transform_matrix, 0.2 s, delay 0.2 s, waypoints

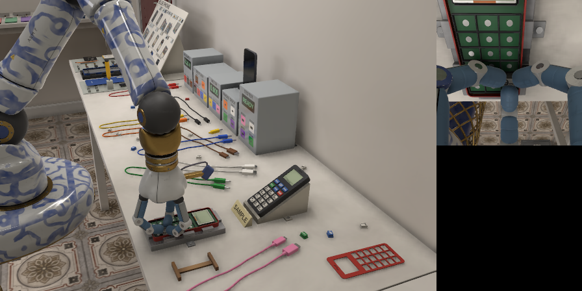R 342 -259 26, -1 -1 -100, -48 -88 1, 8, tips 0 -12 132, 10 6 132, -10 6 132. Base. Camera 188 -949 567, 32 83 -45, 93 -36 0
matrix: 0.878 -0.479 -0.008 0.342 -0.479 -0.878 -0.011 -0.259 -0.002 0.014 -1.000 0.026; gripper: 0.008; thumb: 0.000 -0.012 0.132; index: 0.010 0.006 0.132; middle: -0.010 0.006 0.132
base: 0.000 0.000 0.000

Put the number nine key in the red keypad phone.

matrix: 0.882 -0.472 -0.008 0.342 -0.472 -0.882 -0.011 -0.259 -0.002 0.013 -1.000 0.026; gripper: 0.015; thumb: 0.000 -0.016 0.132; index: 0.013 0.008 0.132; middle: -0.014 0.008 0.132
